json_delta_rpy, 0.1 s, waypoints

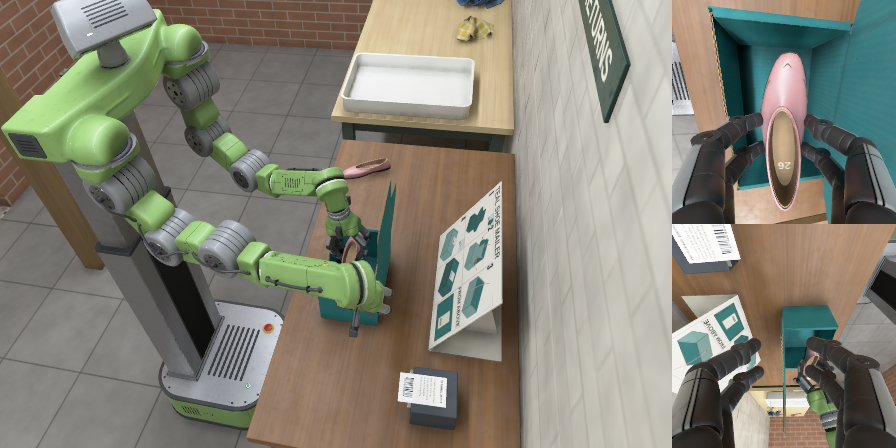R 636 -241 297, 0 47 -88, -100 0 0, 49, tips 18 -33 147, 18 33 147, -18 33 147, -18 -33 147. L 546 7 165, 18 0 -98, 98 1 18, 41, tips 18 28 146, 18 -30 146, -18 -27 146, -18 26 146. Base. Camera 779 -924 1305, -19 66 -73, 97 22 -6

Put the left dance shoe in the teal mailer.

{"right": {"position": {"x": 0.3, "y": -0.4, "z": -0.1}, "grip": 0.40, "index": {"index_x": 0.0, "index_y": 0.3, "index_z": 0.0}, "middle": {"middle_x": 0.0, "middle_y": 0.3, "middle_z": 0.0}, "ring": {"ring_x": 0.0, "ring_y": -0.3, "ring_z": 0.0}}, "left": {"position": {"x": 9.2, "y": 0.2, "z": -24.5}, "rotation": {"roll": 0.2, "pitch": 0.4, "yaw": 0.2}, "grip": 0.21, "thumb": {"thumb_x": 0.0, "thumb_y": -24.8, "thumb_z": -8.9}, "index": {"index_x": 0.0, "index_y": 36.9, "index_z": -14.6}, "middle": {"middle_x": 0.0, "middle_y": 35.9, "middle_z": -15.5}, "ring": {"ring_x": 0.0, "ring_y": -34.2, "ring_z": -14.6}}, "base": {"forward": 0.2, "left": -0.1, "turn_left": 0.0}}
